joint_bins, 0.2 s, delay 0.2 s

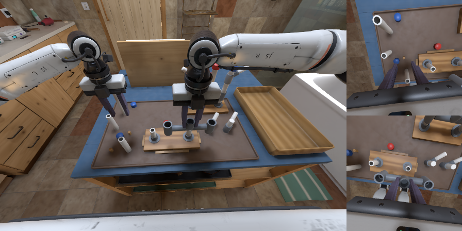R joints 101 27 -95 107 -80 88 -103, 405 -75 188, -1 0 -100, 2 -100 0, 34. L joints 83 43 -76 97 -94 100 -122, 484 216 171, 0 -1 -100, 9 -100 1, 49. Torso joints 349. Base. Head -2 50. Camera 147 -2 544, 64 -2 -77, -3 -100 0

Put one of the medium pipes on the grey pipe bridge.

124 112 127 110 126 127 126 2 125 134 128 115 125 123 107 98 128 128 128 128 128 128
